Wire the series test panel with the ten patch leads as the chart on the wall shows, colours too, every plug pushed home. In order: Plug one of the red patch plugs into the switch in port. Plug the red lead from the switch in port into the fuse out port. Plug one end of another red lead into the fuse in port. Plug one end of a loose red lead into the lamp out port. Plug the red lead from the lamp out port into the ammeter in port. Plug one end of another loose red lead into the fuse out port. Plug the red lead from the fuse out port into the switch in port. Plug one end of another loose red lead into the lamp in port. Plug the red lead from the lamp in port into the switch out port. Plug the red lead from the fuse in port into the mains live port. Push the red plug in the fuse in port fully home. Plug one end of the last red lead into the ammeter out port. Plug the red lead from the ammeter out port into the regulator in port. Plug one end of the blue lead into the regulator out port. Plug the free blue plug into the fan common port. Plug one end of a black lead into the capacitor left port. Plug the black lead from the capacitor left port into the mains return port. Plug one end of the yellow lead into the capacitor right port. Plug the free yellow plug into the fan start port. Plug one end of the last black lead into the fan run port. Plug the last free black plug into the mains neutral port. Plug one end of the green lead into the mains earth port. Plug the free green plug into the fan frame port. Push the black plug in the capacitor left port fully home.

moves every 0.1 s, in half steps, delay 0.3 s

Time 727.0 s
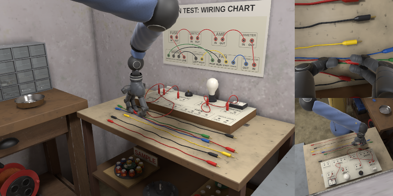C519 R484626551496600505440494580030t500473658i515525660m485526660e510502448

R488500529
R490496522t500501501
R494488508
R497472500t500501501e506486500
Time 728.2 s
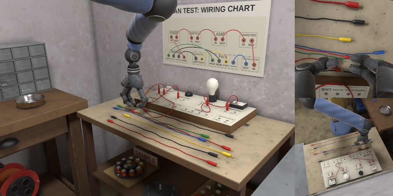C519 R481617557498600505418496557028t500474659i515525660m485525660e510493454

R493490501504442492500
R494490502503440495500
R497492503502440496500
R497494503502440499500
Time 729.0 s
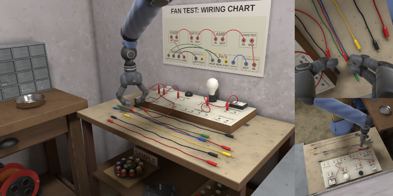C519 R479615558499600509406502467028t500474659i515524660m485525660e512483457

R498500501501482502500
R498500501501490502500
R499500498500496500500
R497498500500498500500
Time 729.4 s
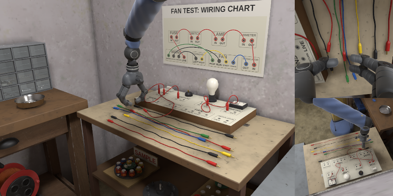C519 R479615559494599509418500443028t500474659i515524660m485525660e512480457

hold
R497498500
hold
hold
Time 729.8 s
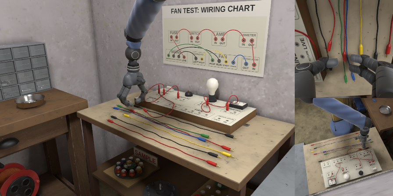C519 R479615559493599509420500440028t500474659i515524660m485525660e511480457

hold
R493518498500490500500t500504500i500495500m500495500
R492538496500480500500
R493538498500486500500t500504500i500495500m500495500
R497528500t500504500i500495500m500495500
R496520498
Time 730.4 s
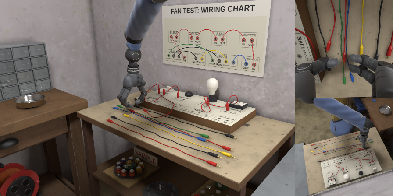C519 R479620558493599508425500434022t500477659i515521660m485522660e510483458

R496516498t500503499
R497510500t500500498m500498499
R499508498t500504497i500496498m500495498
R499504498t500500499i500499500m500499500
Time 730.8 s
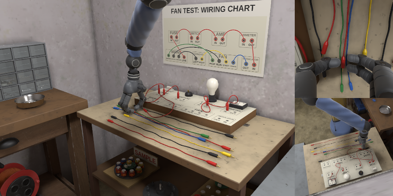C519 R478626558492599508426500433014t500480659i515517660m485517660e509486459

Rt500503499i500497499m500497499
Rt500506498i500495498m500495498
R497500500t500511495i500491496m500491495
Rt500514493i500488494m500488494
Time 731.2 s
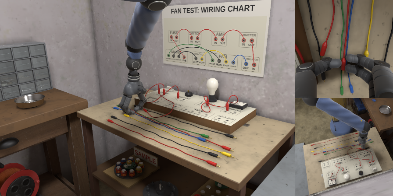C519 R478627558492599508426500433010t500482657i515515659m485515659e509487459

Ri500489495
Rt500513493m500489495
Rt500514493i500490496m500488495
Rt500514492i500489495m500487494
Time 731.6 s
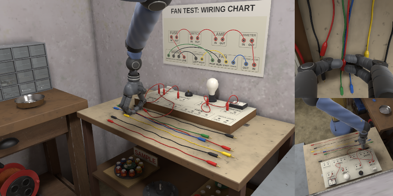C519 R479627558492599508426500433003t500486656i515510657m485512658e509487459

Rt500514492
hold
hold
R497494500
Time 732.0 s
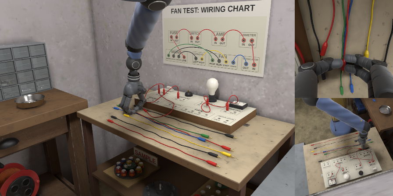C519 R479627558492599508426500433002t500486657i515510658m485512659e509487459

R497486500t500515491i500488494m500486493
R497474500
R499462498502498499500e507476499
R507446496510488497500
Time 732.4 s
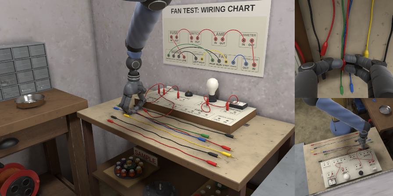C519 R479626558492599508426500433002t500486657i515510659m485512659e509486459

R519432495520478496500
R536432490532470494500
R547442484542462491500
R554452483545460485500
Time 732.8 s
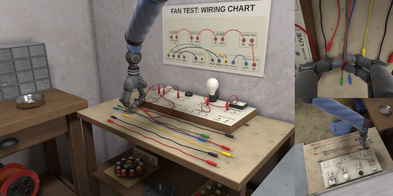C519 R481615558494599516432507427002t500486658i515509659m485512659e515478452

R557460484546462480500
R558466485546464474500e537500383
R560470484545466467500e530504389
R562474484542470462500e521512401
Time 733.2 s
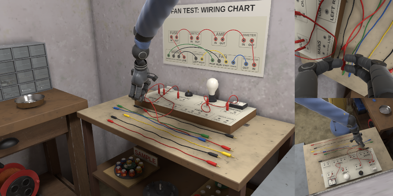C519 R493604556495590544458538418002t500486658i515509659m485512659e527473427

R567478483538476458500e515518415
R571480485535482452500e509520430
R571482485532486447500
R573486488522490442500
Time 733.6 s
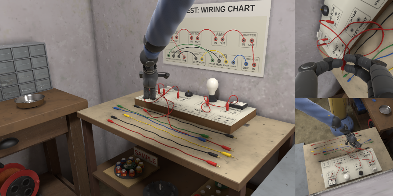C519 R507598553505573569492569428002t500486658i515509659m485512659e532474406

R573488491517496439500
R574490495511504439500e492550494
R577494498503510438500e489552509
R575498499494514437500e488538542
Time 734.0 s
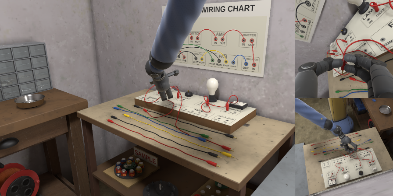C519 R522595551522556580525576440002t500486658i515509659m485512659e533476399

R572500505491518437500e484528568
R569502510487522438500
R567508514481526440500
R565514516478530443500
